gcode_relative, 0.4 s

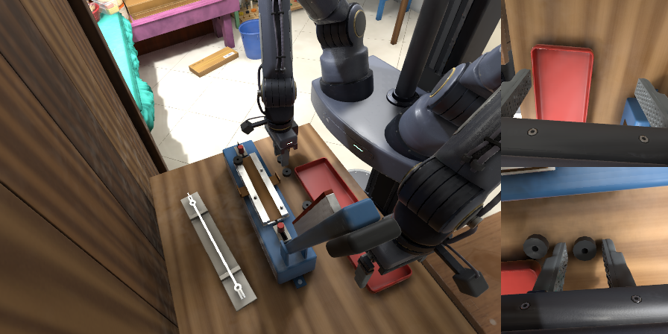R 366 -41 22, -1 0 -100, -13 -99 0, 36. L 390 366 126, 0 0 -100, 99 -13 0, 110. Base. Camera 658 457 666, -24 -60 -76, -88 47 -10

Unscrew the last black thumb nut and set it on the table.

T1 G91 G1 X8.3 Y-0.1 Z74.4 A-0.1 B0.0 C-23.3 S36.2
